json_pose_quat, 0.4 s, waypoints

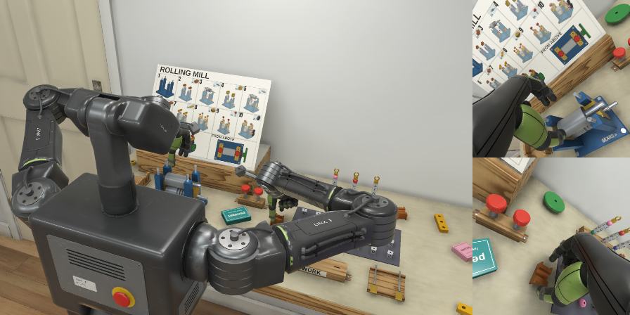R 500 -192 40, 0 0 -100, 99 -17 0, 28, tips 15 17 124, 15 77 125, 6 43 75, -10 41 66, -22 39 60. L 461 117 188, 1 10 -99, -100 1 -1, 50, tips 15 -14 124, 24 -79 126, 6 -79 125, -10 -40 66, -22 -39 60. Base. Camera -482 -411 821, 81 29 -51, 35 -94 2
{"right": {"position": [0.500, -0.192, 0.040], "rotation": [0.001, 0.764, 0.645, 0.000], "gripper": 0.028, "thumb": [0.015, 0.017, 0.124], "index": [0.015, 0.077, 0.125], "middle": [0.006, 0.043, 0.075], "ring": [-0.010, 0.041, 0.066], "little": [-0.022, 0.039, 0.060]}, "left": {"position": [0.461, 0.117, 0.188], "rotation": [0.042, -0.702, 0.710, 0.033], "gripper": 0.050, "thumb": [0.015, -0.014, 0.124], "index": [0.024, -0.079, 0.126], "middle": [0.006, -0.079, 0.125], "ring": [-0.010, -0.040, 0.066], "little": [-0.022, -0.039, 0.060]}, "base": [0.000, 0.000, 0.000]}

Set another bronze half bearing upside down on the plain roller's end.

{"right": {"position": [0.499, -0.192, 0.021], "rotation": [0.002, 0.764, 0.645, 0.001], "gripper": 0.029, "thumb": [0.015, 0.016, 0.124], "index": [0.015, 0.076, 0.125], "little": [-0.021, 0.039, 0.060]}, "left": {"ring": [-0.010, -0.041, 0.065], "little": [-0.021, -0.039, 0.060]}}
